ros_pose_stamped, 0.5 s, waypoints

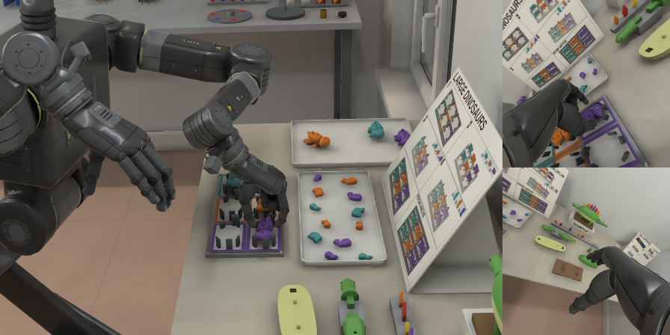R 357 -398 312, 0 0 -100, 100 0 0, 96, tips 15 -12 123, 21 106 124, 4 106 125, -13 107 122, -28 104 102. L 459 -30 54, -2 2 -100, -98 -18 2, 21, tips 15 -21 124, 15 -71 126, 7 -44 66, -10 -42 59, -22 -41 53. Base. Camera 779 -1266 827, -24 86 -46, 97 25 -4
right_pose: {position: {x: 0.3567, y: -0.3983, z: 0.3117}, orientation: {x: -0.707, y: -0.707, z: 0.000, w: 0.002}}
right_gripper: {position: 0.0960}
right_thumb: {thumb_x: 0.0150, thumb_y: -0.0120, thumb_z: 0.1231}
right_index: {index_x: 0.0211, index_y: 0.1056, index_z: 0.1242}
right_middle: {middle_x: 0.0040, middle_y: 0.1063, middle_z: 0.1253}
right_ring: {ring_x: -0.0125, ring_y: 0.1067, ring_z: 0.1216}
right_little: {little_x: -0.0281, little_y: 0.1044, little_z: 0.1022}
left_pose: {position: {x: 0.4589, y: -0.0302, z: 0.0544}, orientation: {x: -0.769, y: 0.639, z: 0.014, w: 0.001}}
left_gripper: {position: 0.0212}
left_thumb: {thumb_x: 0.0154, thumb_y: -0.0211, thumb_z: 0.1245}
left_index: {index_x: 0.0147, index_y: -0.0709, index_z: 0.1258}
left_middle: {middle_x: 0.0069, middle_y: -0.0437, middle_z: 0.0656}
left_ring: {ring_x: -0.0104, ring_y: -0.0417, ring_z: 0.0587}
left_little: {little_x: -0.0222, little_y: -0.0411, little_z: 0.0528}
base: {forward: 0.0000, left: 0.0000, turn_left: 0.000}

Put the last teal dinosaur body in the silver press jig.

right_pose: {position: {x: 0.3566, y: -0.3977, z: 0.3120}, orientation: {x: -0.707, y: -0.707, z: 0.000, w: 0.002}}
left_pose: {position: {x: 0.4885, y: 0.0664, z: 0.0791}, orientation: {x: -0.771, y: 0.636, z: 0.015, w: 0.002}}
left_gripper: {position: 0.0322}
left_thumb: {thumb_x: 0.0154, thumb_y: -0.0140, thumb_z: 0.1245}
left_index: {index_x: 0.0148, index_y: -0.0797, index_z: 0.1257}
left_middle: {middle_x: 0.0066, middle_y: -0.0436, middle_z: 0.0738}
left_ring: {ring_x: -0.0101, ring_y: -0.0403, ring_z: 0.0650}
left_little: {little_x: -0.0215, little_y: -0.0394, little_z: 0.0585}
base: {forward: 0.0000, left: -0.0001, turn_left: 0.000}
